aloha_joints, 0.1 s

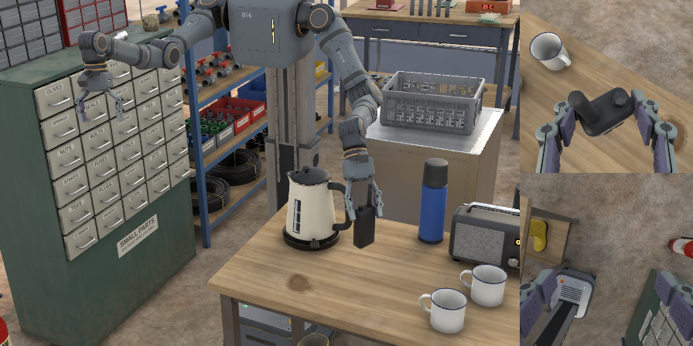R joints 69 3 46 8 -105 165, 706 -223 1273, 18 11 -98, 27 -96 -5, 106. L joints 21 38 73 17 -60 28, 619 564 1097, 53 38 -75, 56 -82 -2, 57. Torso joints 941. Camera 2048 1053 1941, -79 -44 -43, -47 88 -4
[0.359, 0.667, 1.279, 0.294, -1.050, 0.482, 0.54, 1.208, 0.058, 0.807, 0.141, -1.835, 2.873, 1.00, 0.941]

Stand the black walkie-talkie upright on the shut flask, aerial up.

[0.327, 0.836, 1.389, 0.301, -1.285, 0.815, 0.46, 1.206, 0.058, 0.810, 0.141, -1.836, 2.873, 1.00, 0.941]
